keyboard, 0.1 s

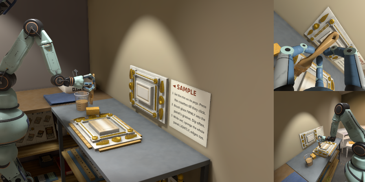R -287 490 1888, 83 20 52, 56 -28 -78, 21, tips 0 -22 132, 13 12 131, -13 8 130. Base. Camera 755, 0 27 96, 100 -1 0

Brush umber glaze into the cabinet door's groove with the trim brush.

> a6 r3 w22 j1 x15
